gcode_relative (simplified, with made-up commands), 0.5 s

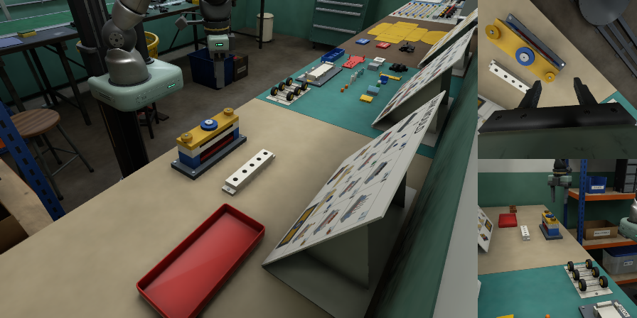R 534 -22 199, 1 0 -100, -73 69 -1, 60. Camera 1042 -588 516, -48 62 -63, 79 61 0

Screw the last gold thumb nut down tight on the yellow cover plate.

G91 G1 X-34.5 Y0.4 Z26.2
